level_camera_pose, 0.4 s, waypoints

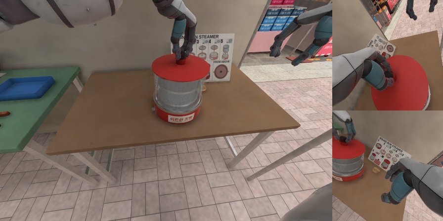R 421 174 431, -17 98 -5, -30 0 96, 54, tips 21 21 153, 34 95 155, 9 96 154. L 58 188 490, -1 100 1, -69 0 -72, 24, tips 26 -36 153, 34 -81 155, 8 -79 154. Base. Camera 492, 0 73 69, 100 0 0
R605544358483598495470500596054t500500500i500500500m500500500 L515547373499600501431500428024t500500500i500500500m500500500 B500500500

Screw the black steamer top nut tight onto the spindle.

R605544358483598495470500596055i500501500m500501500 L515545372499600501430500428035t498508500i500492500m501491500 B500500501
